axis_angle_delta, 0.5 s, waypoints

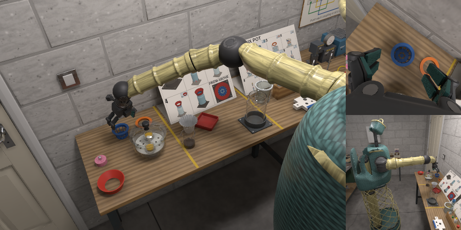R 1009 79 130, 39 2 -92, 4 -100 0, 106. Base. Camera -19 521 1043, 61 -45 -65, -66 -75 -10

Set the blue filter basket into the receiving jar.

position: 4.0 0.3 -9.1; rotation: -0.38 -0.91 0.15 0.2
base: 0.0 0.0 0.0
